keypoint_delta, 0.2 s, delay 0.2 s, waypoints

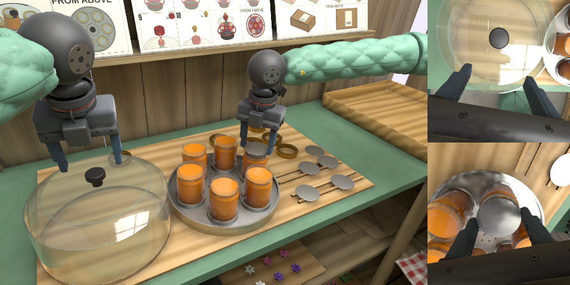R 127 422 651, 0 100 0, 88 0 -47, 65. L -208 308 415, -6 98 20, 96 0 29, 80. Base. Camera 559, 2 54 84, 100 -3 0

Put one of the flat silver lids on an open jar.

R500501500490499507512499495 L500500499500499503501500501 B500500500
